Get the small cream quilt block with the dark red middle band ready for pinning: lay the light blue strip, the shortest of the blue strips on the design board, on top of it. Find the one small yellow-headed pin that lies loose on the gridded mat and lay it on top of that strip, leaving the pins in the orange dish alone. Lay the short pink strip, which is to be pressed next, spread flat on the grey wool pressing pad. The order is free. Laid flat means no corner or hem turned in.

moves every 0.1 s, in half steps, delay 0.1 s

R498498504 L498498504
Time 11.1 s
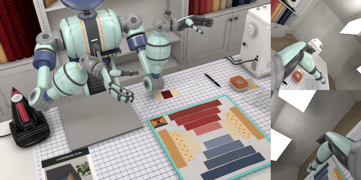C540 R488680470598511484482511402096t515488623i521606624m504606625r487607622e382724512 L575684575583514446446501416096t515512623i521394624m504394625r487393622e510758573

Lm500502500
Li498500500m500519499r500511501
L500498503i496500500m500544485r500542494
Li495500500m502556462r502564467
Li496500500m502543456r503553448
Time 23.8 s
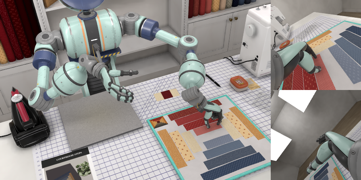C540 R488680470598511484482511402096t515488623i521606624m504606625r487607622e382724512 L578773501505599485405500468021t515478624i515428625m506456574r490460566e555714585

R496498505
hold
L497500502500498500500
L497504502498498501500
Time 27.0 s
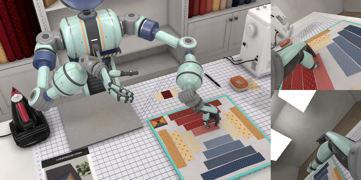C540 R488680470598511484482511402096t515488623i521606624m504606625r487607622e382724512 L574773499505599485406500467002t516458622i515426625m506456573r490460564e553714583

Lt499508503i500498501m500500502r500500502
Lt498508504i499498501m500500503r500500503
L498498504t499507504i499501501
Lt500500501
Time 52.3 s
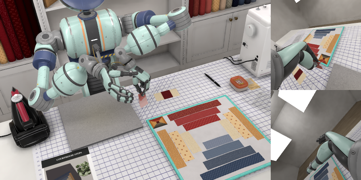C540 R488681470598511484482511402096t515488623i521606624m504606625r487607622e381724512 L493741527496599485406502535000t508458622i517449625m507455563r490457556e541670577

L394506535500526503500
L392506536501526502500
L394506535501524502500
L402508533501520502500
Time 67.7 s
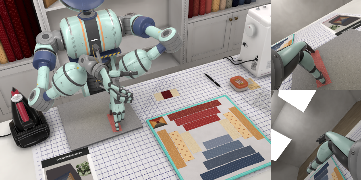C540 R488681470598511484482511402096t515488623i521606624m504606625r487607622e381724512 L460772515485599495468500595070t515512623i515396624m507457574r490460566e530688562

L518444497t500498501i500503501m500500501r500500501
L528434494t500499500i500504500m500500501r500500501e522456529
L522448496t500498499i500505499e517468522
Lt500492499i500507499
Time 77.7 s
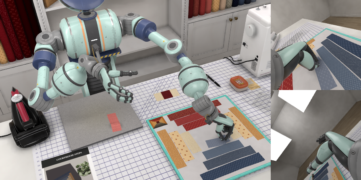C540 R487681470598511484482511402096t515488623i521606624m504606625r487607622e381724512 L586773480503599484401501486000t516461623i517447624m507456567r490458559e537706565

Lm500499498
L494498515m500499498
hold
hold
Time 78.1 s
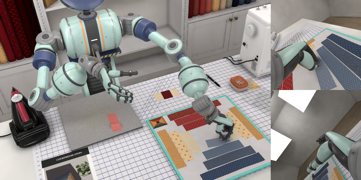C540 R487681470598511484482511402096t515488623i521606624m504606625r487607622e381724512 L586773480503599484401501486000t516461623i517447624m507455564r490457557e537706565

L492496513
Lr500499499
Lt500492497i501509497
Lt499496499i500505499
Lt499497499i500503499
Lm500500501r500501501
Lt500496499i501504499
Lt500497499i501503499
L495494514r500500501
L495492514
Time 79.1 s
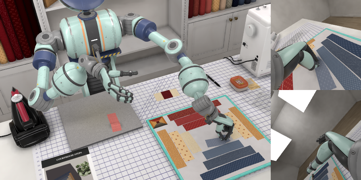C540 R488681470598511484482511402096t515488623i521606624m504606625r487607622e381724512 L586773480503599485401501486000t516461623i517447624m507455564r490457556e537706565

L492486513i500503499m500501501
L491476514
R498498504 L491466514499500498500r500501501
L492458516
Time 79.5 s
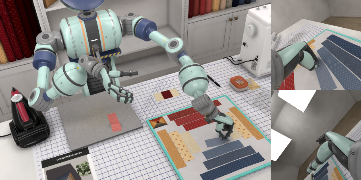C540 R488681470598511484482511402096t515488623i521606624m504606625r487607622e381724512 L585771480503599485401501486000t516461623i517447624m507456565r490457557e538704566

L491466514
hold
hold
hold
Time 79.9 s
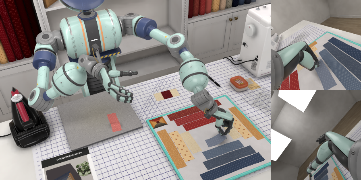C540 R488681470598511484482511402096t515488623i521606624m504606625r487607622e381724512 L585766481503599484401501486000t516461623i517447624m507456565r490458558e540700568

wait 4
L496496511
hold
hold
hold
L496488511
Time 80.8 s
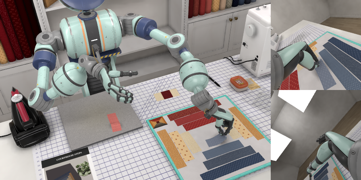C540 R488681470598511484482511402096t515488623i521606624m504606625r487607622e381724512 L585766481503599484401501486000t516461623i517447624m507456565r490458558e540700568

L494476512
L489458516
L484442522
L474426535
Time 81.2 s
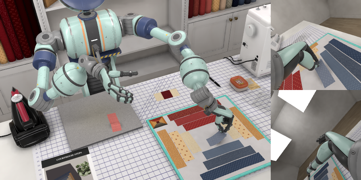C540 R488681470598511484482511402096t515488623i521606624m504606625r487607622e381724512 L584760482503599484401501486000t516461623i517447624m507456565r490458558e541697569

L462418549500498500500
L449428561t500495499i501505498r500499499
L439448571500496500500t500494499i501507498m500499499
L432468576t500492498i501508497r500499498
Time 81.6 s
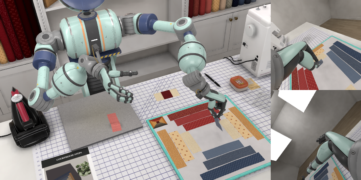C540 R488681470598511484482511402096t515488623i521606624m504606625r487607622e381724512 L577747490504599483401501485000t516461623i517447624m507456565r490458558e549685579

L429478579501496502500t501491497i502510496m500499498
L427486580501496502500t501489496i502512495
L426492581503494500500
L426496581e504490512
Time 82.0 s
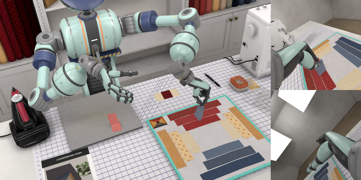C540 R488681470598511484482511402096t515488623i521606624m504606625r487607622e381724512 L561742507504598483402501482000t516461623i517447625m507455563r490457556e556679591

L424496582501496502500e502490509
L424498582501496502500
L427502583501494502500
L426502581
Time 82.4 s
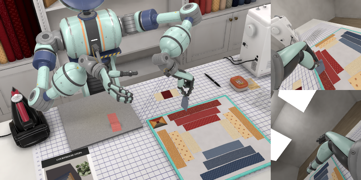C540 R488681470598511484482511402096t515488623i521606624m504606625r487607622e381724512 L545742524505598483402501480000t516461623i516447625m507455563r490457556e558676597

L426504581503496500500
L423506581504496502500e484482482
L423508581501496502500e477468480
L423508581501496502500
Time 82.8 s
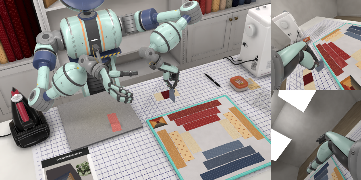C540 R488681470598511484482511402096t515488623i521606624m504606625r487607622e381724512 L531743540505598483403501477000t516461623i517447625m507455563r490457556e559674599

L426512578501496502500e475482466
L435514569503496500500e470474463
L444514559503496500500e470480463
L454512549e478496467
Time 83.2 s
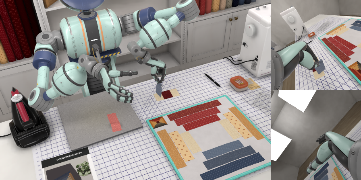C540 R488681470598511484482511402096t515488623i521606624m504606625r487607622e381724512 L517745555506598483403501474000t516461623i517447625m507455563r490457556e554668595

L465510536
L478506521t501491497i502510497
Lt500496498i501505498
Lt500497499i501504499m500501501
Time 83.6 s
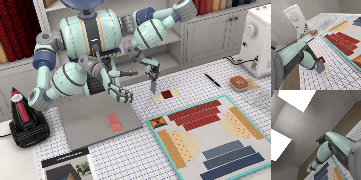C540 R488681470598511484482511402096t515488623i521606624m504606625r487607622e381724512 L511747561505599484404501474000t516461623i517447625m507455563r490457556e550666590

Lr500500501
Lm500501502r500501501
hold
L498500504r500501501
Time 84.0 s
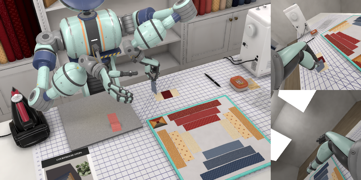C540 R488681470598511484482511402096t515488623i521606624m504606625r487607622e381724512 L511747561505599484404501474000t516462624i517447625m507456564r490457557e550666590

L496502505
hold
hold
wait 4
L508508504
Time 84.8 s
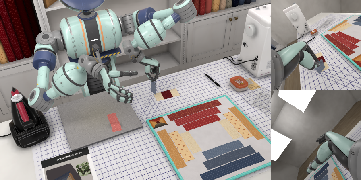C540 R488681470598511484482511402096t515488623i521606624m504606625r487607622e381724512 L511747561505599484404501474000t516462624i517447625m507456565r490458558e550666590

L518520504500498500500
L526530508
L531534512500498500500
L536536515
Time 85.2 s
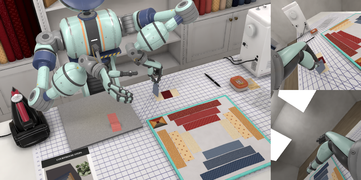C540 R488681470598511484482511402096t515488623i521606624m504606625r487607622e381724512 L515752562505599484404501473000t516462624i517447625m507456565r490458558e552670592

L543538518499498498500
L553540520
L560542523e533532548
L564536522t500495498i501505498
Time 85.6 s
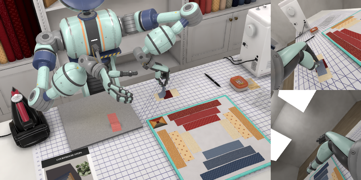C540 R487681470598511484482511402096t515488623i521606624m504606625r487607622e381724512 L526761565506599485404501472000t516462624i517447625m507456565r490458558e559677599

L561528521t500493498i501506498r500499500
L553520520t500495499i501505499m500499499r500499499e524536555
L542514516t500493498i501506498e519540546
L528510511t500495499i500504499e513534528
